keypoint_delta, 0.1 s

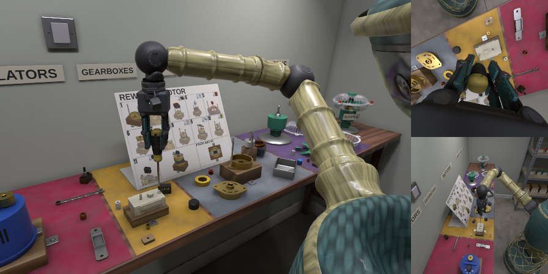R -138 271 672, 0 100 -2, -100 0 5, 31. Camera 518, 1 35 93, 100 -2 0

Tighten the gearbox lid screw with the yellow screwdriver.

R501500500490499521515500482
